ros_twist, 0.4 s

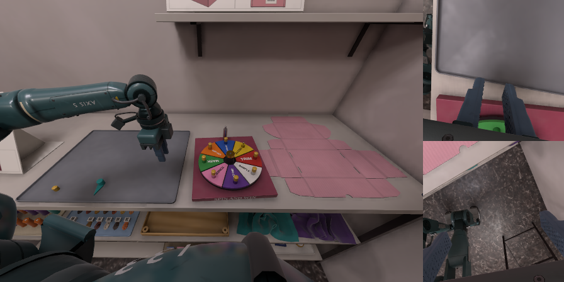R 353 -398 1052, 0 0 -100, 0 -100 0, 110. L 382 263 969, 1 0 -100, 97 23 1, 24. Base. Head 16 40. Camera 111 23 1298, 74 21 -64, 27 -96 0

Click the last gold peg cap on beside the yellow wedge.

right_twist: {linear: {x: 0.000, y: 0.000, z: 0.000}, angular: {x: 0.00, y: 0.00, z: 0.00}}
right_gripper: {position: 0.110}
left_twist: {linear: {x: -0.117, y: 0.257, z: -0.016}, angular: {x: 0.00, y: 0.00, z: 0.00}}
left_gripper: {position: 0.024}
cmd_vel: {linear: {x: 0.000, y: 0.000}, angular: {z: 0.000}}
head: {pan: 0.00, tilt: 0.00}
